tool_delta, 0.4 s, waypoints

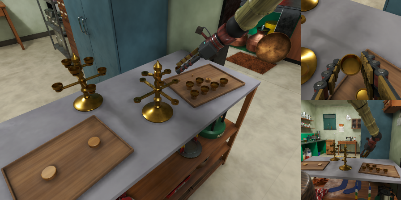R 135 411 745, -65 73 24, 34 -1 94, 40. Camera 1348, -1 63 78, 100 2 0

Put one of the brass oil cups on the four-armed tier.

R592417536536501463461
